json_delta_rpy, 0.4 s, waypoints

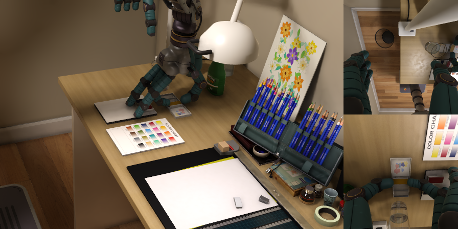R 791 -82 12, -3 1 -100, -100 0 3, 40, tips 0 -37 208, 37 153 215, 0 32 211, -37 153 215. L 782 247 205, 0 0 -100, 0 -100 0, 202, tips 0 120 232, 37 -117 234, 0 -117 234, -37 -117 234. Camera -16 -1586 1030, 40 75 -53, 90 -43 7

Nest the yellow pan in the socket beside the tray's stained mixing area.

{"right": {"position": {"x": 0.0, "y": 0.2, "z": 0.1}, "rotation": {"roll": 0.0, "pitch": -0.1, "yaw": 0.0}, "grip": 0.23, "thumb": {"thumb_x": 0.0, "thumb_y": -2.5, "thumb_z": 0.0}, "index": {"index_x": 0.0, "index_y": 2.0, "index_z": -1.5}, "middle": {"middle_x": 0.0, "middle_y": 3.8, "middle_z": 0.1}, "ring": {"ring_x": 0.0, "ring_y": 2.0, "ring_z": -1.5}}, "left": {"position": {"x": 0.0, "y": 0.0, "z": -0.1}, "rotation": {"roll": 0.0, "pitch": -0.1, "yaw": 0.0}}}
